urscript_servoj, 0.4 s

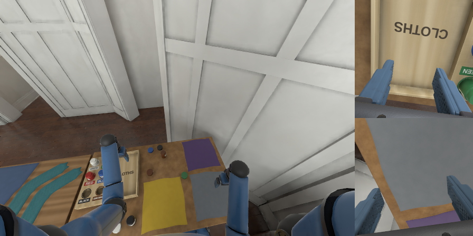R joints 16 -14 128 0 -113 -16, 336 -286 116, 0 0 -100, 0 100 0, 94. L joints 18 14 98 0 -111 -11, 505 351 122, 0 0 -100, -13 99 0, 59. Torso joints 725. Base. Camera 132 -3 875, 71 -3 -71, -4 -100 0
servoj([0.2828, -0.2476, 2.2336, 0.0029, -1.9739, -0.2820]) # right
rq_move(0) # right
servoj([0.3160, 0.2479, 1.7029, 0.0003, -1.9405, -0.1861]) # left
rq_move(95) # left
set_torso([0.725])
set_base([0.000, 0.000, 0.0000])

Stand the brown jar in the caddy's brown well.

servoj([0.0940, 0.2735, 1.6666, 0.0039, -1.9287, 0.0369]) # left
